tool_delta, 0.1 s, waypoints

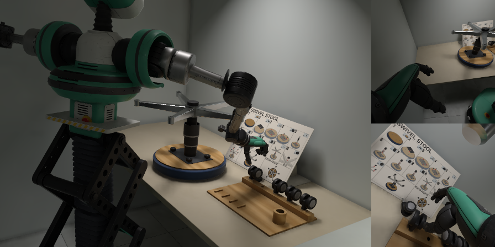R 343 621 1591, 30 93 21, 78 -37 51, 64, tips 15 7 124, 24 86 125, 6 86 125, -10 40 66, -21 39 60. L -581 387 1947, 33 88 -35, -71 -1 -70, 93, tips 15 7 124, 24 -101 125, 6 -101 125, -10 -40 66, -21 -39 59. Base. Camera 761, 2 29 96, 100 -5 0

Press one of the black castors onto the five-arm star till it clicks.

R506491535500499503499t500500500i500500500m500500500r500500500l500500500 L500500500500500500501t500500500i500500499m500499499r500500500l500500500 B500500500
